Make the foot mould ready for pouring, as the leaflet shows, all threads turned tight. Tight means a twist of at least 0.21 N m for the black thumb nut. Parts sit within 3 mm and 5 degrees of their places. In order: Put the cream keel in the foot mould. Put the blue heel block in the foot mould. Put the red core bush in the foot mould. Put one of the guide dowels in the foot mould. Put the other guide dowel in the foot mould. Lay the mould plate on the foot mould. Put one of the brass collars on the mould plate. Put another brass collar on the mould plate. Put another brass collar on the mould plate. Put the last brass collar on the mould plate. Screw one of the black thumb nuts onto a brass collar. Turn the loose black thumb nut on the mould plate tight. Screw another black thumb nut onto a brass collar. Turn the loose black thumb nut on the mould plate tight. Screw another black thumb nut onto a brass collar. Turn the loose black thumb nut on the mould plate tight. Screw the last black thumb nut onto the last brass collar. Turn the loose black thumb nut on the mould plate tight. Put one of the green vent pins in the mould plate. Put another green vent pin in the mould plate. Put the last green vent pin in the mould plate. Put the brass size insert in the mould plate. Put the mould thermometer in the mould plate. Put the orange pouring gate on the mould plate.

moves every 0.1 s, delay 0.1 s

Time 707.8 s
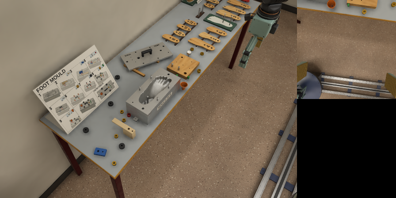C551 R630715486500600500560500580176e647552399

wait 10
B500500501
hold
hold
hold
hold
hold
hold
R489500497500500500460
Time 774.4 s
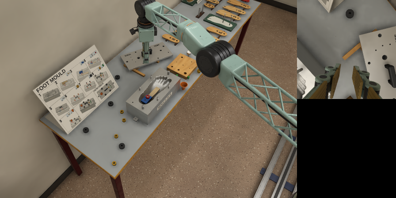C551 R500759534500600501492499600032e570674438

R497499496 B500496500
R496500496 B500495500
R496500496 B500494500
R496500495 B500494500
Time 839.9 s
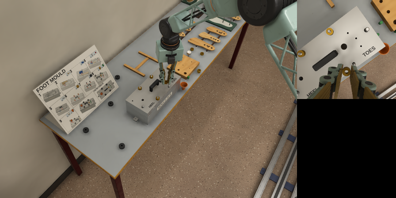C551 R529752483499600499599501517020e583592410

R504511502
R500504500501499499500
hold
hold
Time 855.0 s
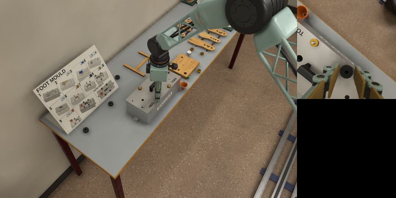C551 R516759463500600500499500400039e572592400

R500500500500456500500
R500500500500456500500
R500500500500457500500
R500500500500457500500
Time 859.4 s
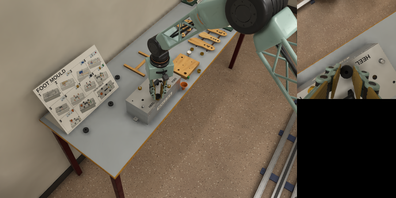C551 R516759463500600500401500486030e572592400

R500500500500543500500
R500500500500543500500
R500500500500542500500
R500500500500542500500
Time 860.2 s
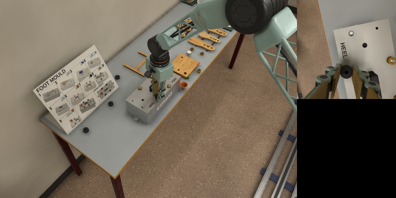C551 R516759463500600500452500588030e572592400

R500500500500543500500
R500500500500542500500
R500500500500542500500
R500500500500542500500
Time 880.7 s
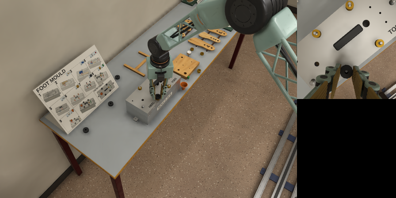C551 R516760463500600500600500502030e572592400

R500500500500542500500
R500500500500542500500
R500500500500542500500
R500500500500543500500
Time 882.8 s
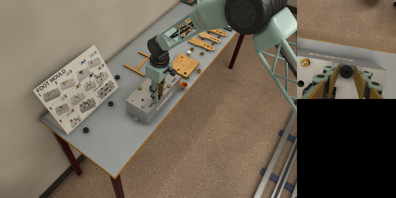C551 R516760463500600500442500419039e572592400

R500500500500457500500
R500500500500457500500
R500500500500457500500
R500500500500457500500
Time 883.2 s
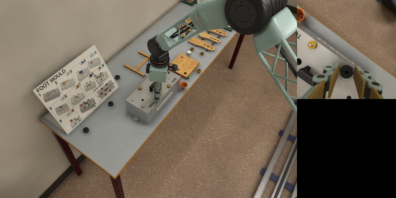C551 R516760463500600500485500401039e572592400

R500500500500457500500
R500500500500457500500
R500500500500458500500
R500500500500458500500
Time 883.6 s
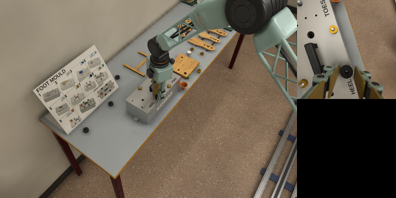C551 R516760463500600500552500414039e572592400

R500500500500457500500
R500500500500457500500
R500500500500457500500
R500500500500457499500
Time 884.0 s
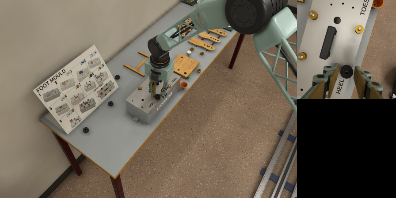C551 R516760463500600500591500459039e572592400

R500500500500457499500
R500500500500457500500
R500500500500457500500
R500500500500457500500
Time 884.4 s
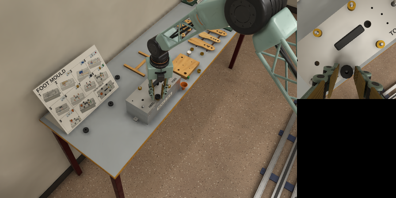C551 R516760463500600500598500520039e572592400

R500500500500457500500
R500500500500458500500
R500500500500458500500
R500500500500457500500
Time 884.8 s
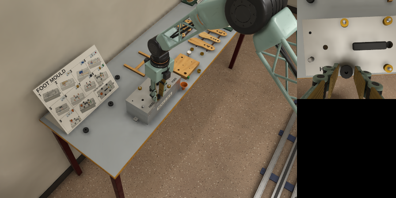C551 R516760463500600500569500573039e572592400

R500500500500457500500
R500500500500457500500
R500500500500457500500
R500500500500457500500
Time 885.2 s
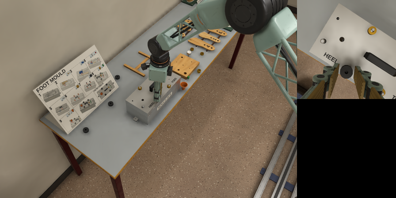C551 R516760463500600500514500599039e572592400

R500500500500457500500
R500500500500457500500
R500500500500457500500
R500500500500457500500
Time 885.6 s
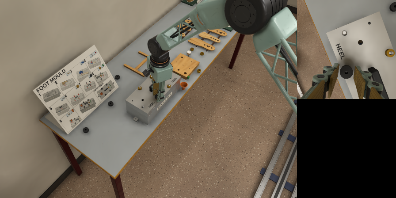C551 R516760463500600500454500589039e572592401

R500501500500457500500
R500501500500458500500
R500499500500458500500
R500499500500457500500
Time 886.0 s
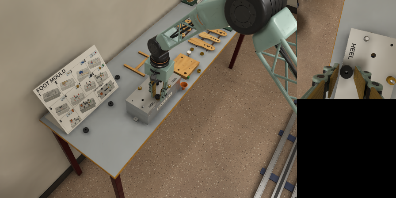C551 R516760463500600500411500546039e572592401

R500500500500457500500
R500500500500458500500
R500501500500460500500
R500500500500465500500
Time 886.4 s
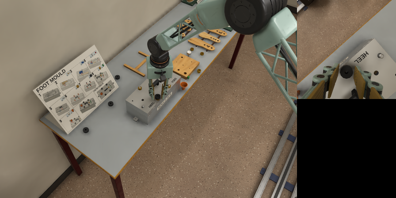C551 R516760463500600500400500494039e572592401

R500500500500479500500
hold
hold
hold
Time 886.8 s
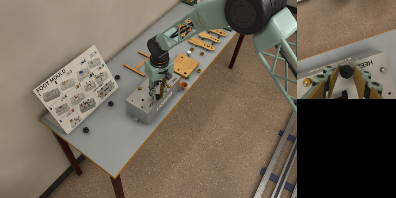C551 R516760463500600500411500455039e572592401

R500500500500500500481
hold
hold
hold
hold
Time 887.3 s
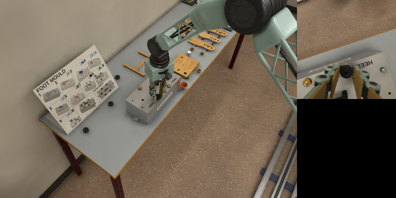C551 R516760463500600500411500455030e572592401

hold
R500500500500508500500
R500500500500523500500
R500500500500536500500
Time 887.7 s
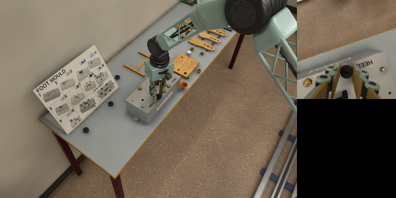C551 R516760463500600500409500459030e572592401

R500500500500542500500
R500500500500543500500
R500500500500543500500
R500500500500544500500
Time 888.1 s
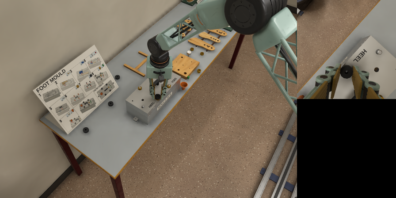C551 R516760463500600500401500513030e572592401

R500500500500544500500
R500500500500544500500
R500500500500543500500
R500500500500543500500
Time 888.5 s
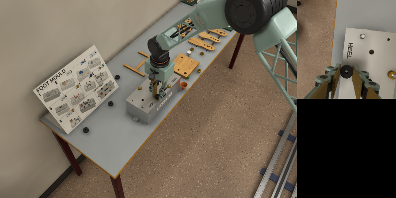C551 R516760463500600500427500569030e572592401

R500500500500544500500
R500500500500544500500
R500500500500544500500
R500500500500544500500
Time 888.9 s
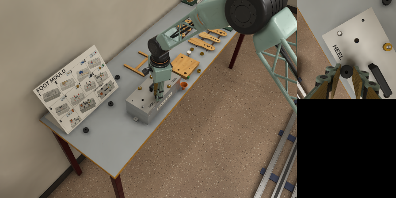C551 R516760463500600500481500598030e572592401

R500500500500544500500
R500500500500543500500
R500500500500543500500
R500500500500543500500
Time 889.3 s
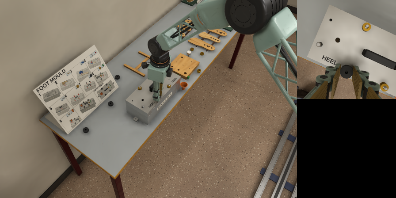C551 R516760463500600500542500591030e572592401

R500500500500544500500
R500500500500543500500
R500500500500542500500
R500500500500535500500
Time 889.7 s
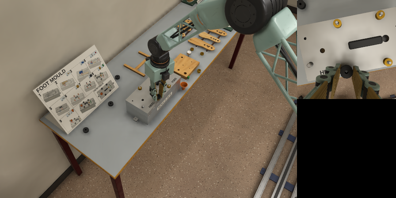C551 R516760463500600500583500556030e572592400

R500500500500527500500
R500500500500520500500
R500500500500515500500
hold
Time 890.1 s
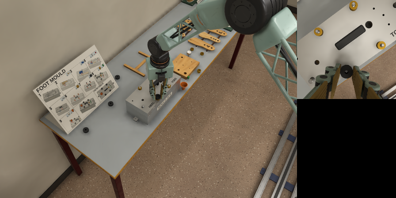C551 R516760463500600500599500513031e572592400

R500500500500504500500
hold
hold
R500500500500502500510
R500500500500501500508
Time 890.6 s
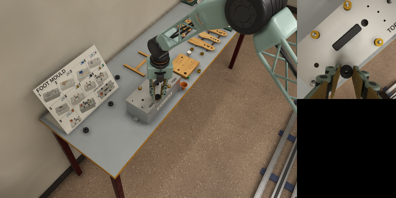C551 R516760463500600500600500506030e572592400

hold
hold
hold
hold
hold
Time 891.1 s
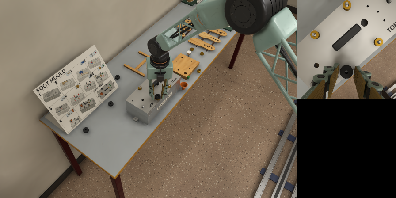C551 R516760463500600500600500506039e572592400

hold
R500488500
R497477499
R481475494500495500500
R462486488499490500500
R448500483499486499500
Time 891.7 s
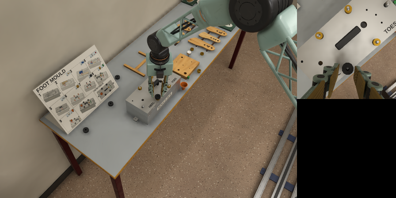C551 R515754462500600501600500506039e572589398

R445506482500484499506
R444510482500483500500
R444512482500483501500
R445512482500484502500
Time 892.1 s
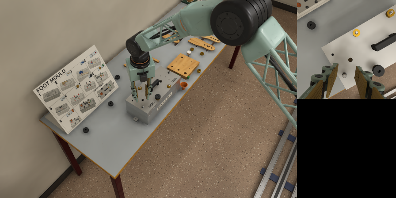C551 R492754455502600500596499529045e560597393

R444512482501484502500
R444513482501484502500
R445514482500484502500
R445515483500484502500
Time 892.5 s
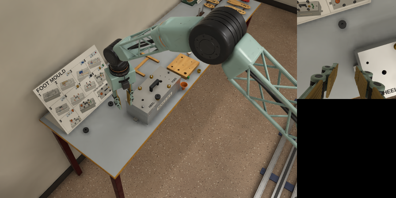C551 R469759447502600500587499550045e546609388

R445516483500484502500
R445517482500483502500
R446519483501483502500
R446521483501484502500
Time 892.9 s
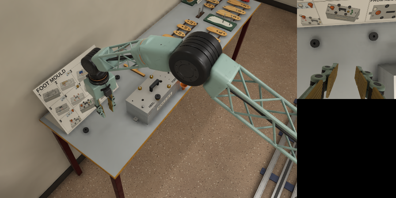C551 R447765440502600499573499568045e534626383

R447523484500484503500
R452527486500485503500
R460529488500486502500
R472528491501490502500
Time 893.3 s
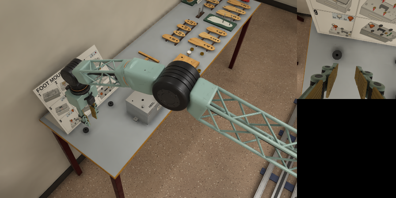C551 R426773433502600499556499583045e522651379

R483525496501494502500
R493514500500497503500
hold
hold
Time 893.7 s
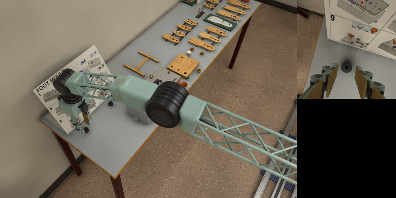C551 R418783430502600500546499589045e518668377

hold
hold
hold
hold
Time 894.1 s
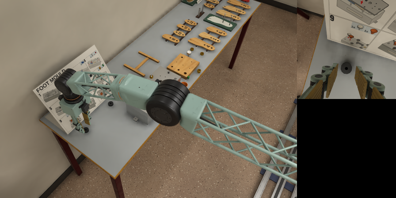C551 R418783430500600500546500589045e519666377

R499499500
hold
hold
hold
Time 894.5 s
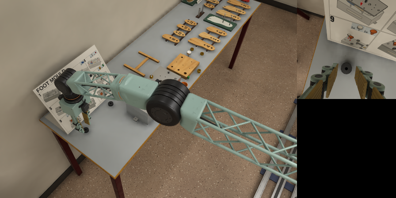C551 R418782430500600500546500589045e519666377

R500509500500501500500
R501516500500502500500
R501519500
R500513500
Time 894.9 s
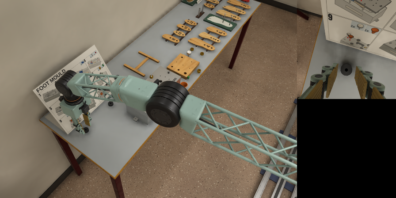C551 R418787430500600500548500588045e518668377

R500508500
R500506500
R500504500
hold
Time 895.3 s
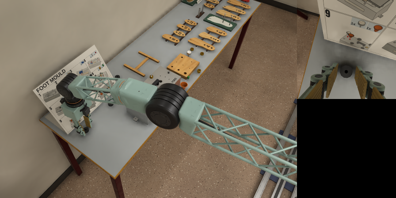C551 R418790430500600500548500588045e518671377

R500502500
hold
hold
hold
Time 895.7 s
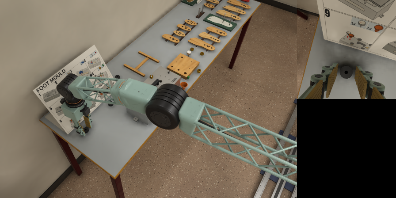C551 R418790430500600500548500588045e518672377

hold
hold
hold
R500501499
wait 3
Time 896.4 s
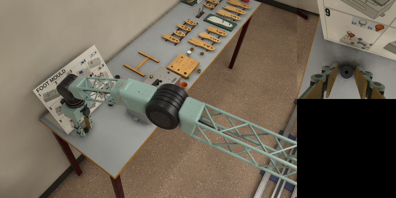C551 R418791430500600500548500588045e518672377

R500500500500500500476
hold
hold
hold
hold
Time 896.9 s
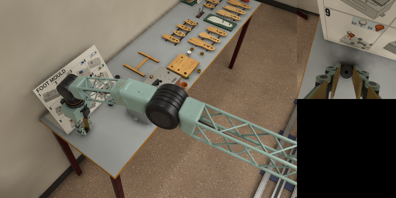C551 R418791430500600500548500588030e518671377

hold
R501498501
R502488502500497500500
R505477505500494500500
R514467511500489500500
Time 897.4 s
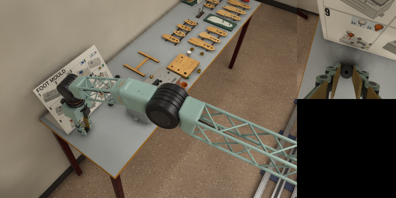C551 R419790430500600500547500589030e518670377

R524467518500484499500
R532467525499481499500
R536471529499481499500
R538476530499481499500
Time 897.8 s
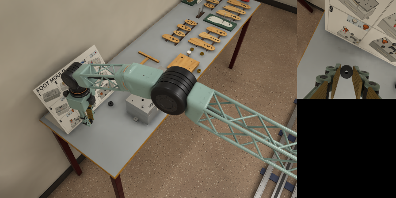C551 R427776437499600501527500596030e523652381

R539478531500481499500
R539480531500481499500
R540482532500481499500
R541484532500481498500
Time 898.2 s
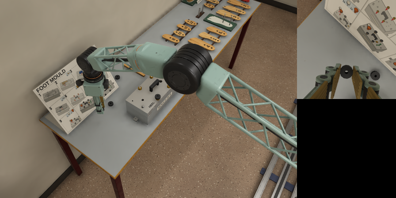C551 R440768448499600500503500600030e533636389

R541485532500481498500
R540486533500481499500
R541486533500481499500
R541487533500481499500
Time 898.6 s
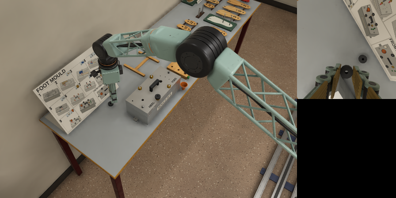C551 R459761463499600500473500596030e543626396

R541488533500481499500
R541489533501480499500
R541490533501480499500
R542489533501481499500
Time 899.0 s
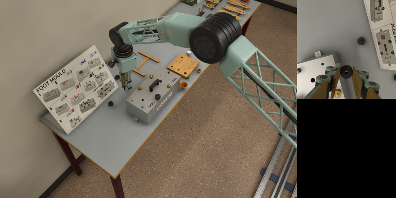C551 R474757475499600499450500587030e553620404

R542492533500481499500
R542494533500481499500
R541496533500481499500
R539500531500482499500
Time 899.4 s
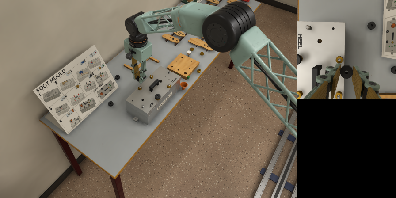C551 R493753490499600500426500567030e563616411

R535506528501484499500
R525512520501488499500
R514514512501493499500
R505510505501497499500
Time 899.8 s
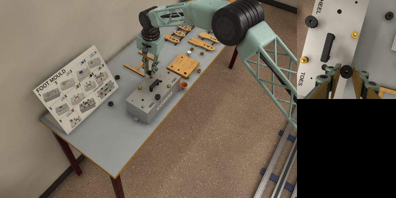C551 R507754502499600499412500548030e571617418

R501504501
hold
hold
R500502500
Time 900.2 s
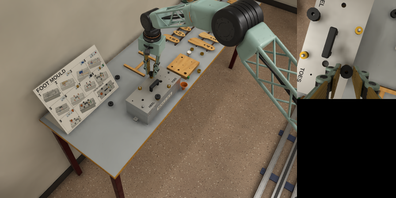C551 R508757503500600500411500546030e571619419

R500503500
R500504500
R500504500
R500504500
